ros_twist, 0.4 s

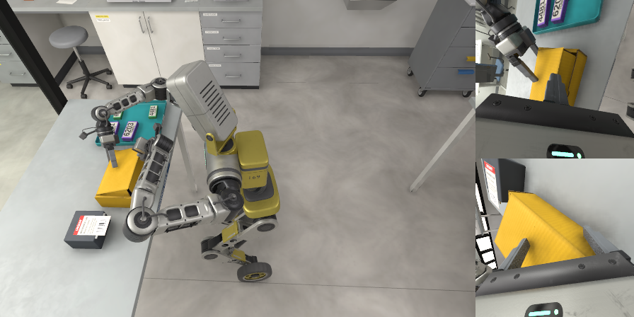R 507 -96 76, -5 65 -76, 42 -68 -60, 106. L 367 -60 154, 57 -46 -68, -71 13 -69, 0. Base. Camera 63 729 1049, -7 -62 -78, -99 13 -2

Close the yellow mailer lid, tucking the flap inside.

right_twist: {linear: {x: 0.000, y: 0.000, z: 0.000}, angular: {x: 0.00, y: 0.00, z: 0.00}}
right_gripper: {position: 0.105}
left_twist: {linear: {x: 0.082, y: -0.013, z: -0.070}, angular: {x: 0.21, y: 0.28, z: 0.15}}
left_gripper: {position: 0.000}
cmd_vel: {linear: {x: 0.000, y: 0.000}, angular: {z: 0.000}}
